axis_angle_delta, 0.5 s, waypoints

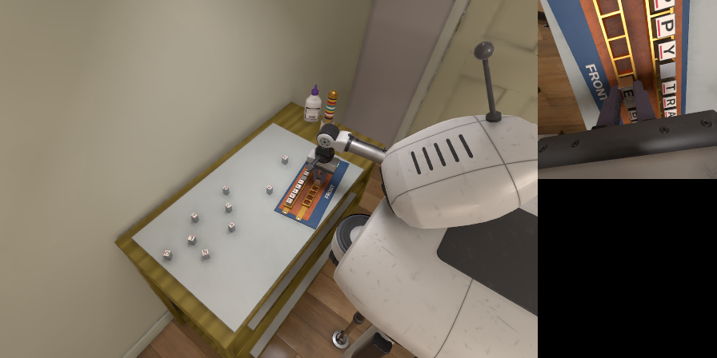R 519 -308 64, 0 0 -100, 99 17 0, 19. Base. Camera 198 423 967, 40 -51 -76, -78 -63 1

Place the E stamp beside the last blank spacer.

position: 0.1 0.1 -1.3; rotation: -0.26 -0.85 0.46 0.1; gripper: 3.3
base: 0.0 0.0 0.0
